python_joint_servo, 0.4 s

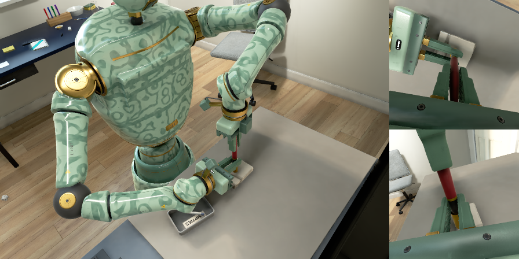R joints 55 40 -72 99 -52 37 -97, 460 2 75, 4 98 -18, 100 -4 -1, 13. L joints 118 11 -107 96 -100 89 -119, 460 1 149, -1 -1 -100, -12 99 -1, 15. Torso joints 265. Base. Camera 813 -428 741, -57 46 -68, 70 70 -11
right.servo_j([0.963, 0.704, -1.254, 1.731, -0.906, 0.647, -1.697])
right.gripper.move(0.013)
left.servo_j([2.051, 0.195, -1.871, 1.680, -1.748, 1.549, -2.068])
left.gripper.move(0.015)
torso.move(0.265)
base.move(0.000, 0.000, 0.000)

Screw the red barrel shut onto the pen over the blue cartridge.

right.servo_j([0.963, 0.704, -1.252, 1.728, -0.904, 0.655, -1.702])
right.gripper.move(0.008)
left.servo_j([2.058, 0.189, -1.880, 1.677, -1.737, 1.543, -2.263])
left.gripper.move(0.009)
